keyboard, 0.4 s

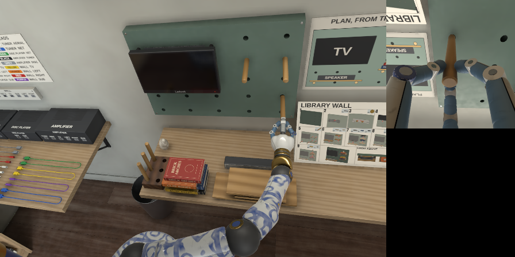R 215 886 791, 22 -4 97, -86 -49 17, 14, tips 0 -16 146, 13 7 145, -13 7 146. Base. Camera 1186, -13 73 67, 98 18 0

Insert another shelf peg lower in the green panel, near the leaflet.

> d2 w9 x14
